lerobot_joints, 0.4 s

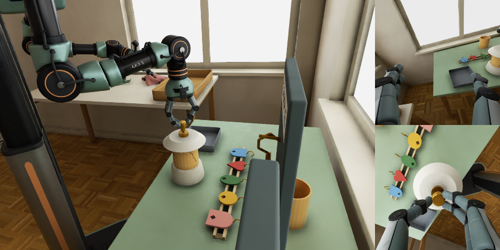R joints -10 -2 110 -2 -100 -167, 362 -229 227, 0 0 -100, -97 24 0, 17, tips 0 -17 145, 12 17 146, -12 16 146. L joints -22 25 104 94 -38 -7, 460 202 324, 69 -65 -32, -73 -62 -29, 126, tips 0 75 145, 12 -74 147, -12 -74 147. Torso joints 945. Base. Camera 56 -900 578, 39 81 -45, 88 -47 -8
{"right_j1.pos": -9.9, "right_j2.pos": -2.0, "right_j3.pos": 110.4, "right_j4.pos": -1.9, "right_j5.pos": -100.2, "right_j6.pos": -166.9, "right_grip.pos": 13, "right_thumb_x.pos": 0.0, "right_thumb_y.pos": -17.4, "right_thumb_z.pos": 144.8, "right_index_x.pos": 11.5, "right_index_y.pos": 17.1, "right_index_z.pos": 145.9, "right_middle_x.pos": -11.5, "right_middle_y.pos": 15.9, "right_middle_z.pos": 145.7, "left_j1.pos": -21.7, "left_j2.pos": 25.4, "left_j3.pos": 104.5, "left_j4.pos": 93.9, "left_j5.pos": -37.5, "left_j6.pos": -7.2, "left_grip.pos": 100, "left_thumb_x.pos": 0.0, "left_thumb_y.pos": 75.2, "left_thumb_z.pos": 145.4, "left_index_x.pos": 11.5, "left_index_y.pos": -74.1, "left_index_z.pos": 146.5, "left_middle_x.pos": -11.5, "left_middle_y.pos": -74.1, "left_middle_z.pos": 146.5, "t1.pos": 945.0, "forward.pos": 0.0, "left.pos": 0.0, "turn_left.pos": 0.0}

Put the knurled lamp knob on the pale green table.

{"right_j1.pos": -10.0, "right_j2.pos": -1.9, "right_j3.pos": 112.0, "right_j4.pos": -1.9, "right_j5.pos": -101.9, "right_j6.pos": -166.8, "right_grip.pos": 1, "right_thumb_x.pos": 0.0, "right_thumb_y.pos": -3.7, "right_thumb_z.pos": 138.5, "right_index_x.pos": 11.5, "right_index_y.pos": 5.5, "right_index_z.pos": 141.7, "right_middle_x.pos": -11.5, "right_middle_y.pos": 6.4, "right_middle_z.pos": 142.5, "left_j1.pos": -21.7, "left_j2.pos": 25.4, "left_j3.pos": 104.5, "left_j4.pos": 93.9, "left_j5.pos": -37.5, "left_j6.pos": -7.2, "left_grip.pos": 100, "left_thumb_x.pos": 0.0, "left_thumb_y.pos": 75.2, "left_thumb_z.pos": 145.4, "left_index_x.pos": 11.5, "left_index_y.pos": -74.1, "left_index_z.pos": 146.5, "left_middle_x.pos": -11.5, "left_middle_y.pos": -74.1, "left_middle_z.pos": 146.5, "t1.pos": 945.1, "forward.pos": 0.1, "left.pos": -0.2, "turn_left.pos": 0.0}
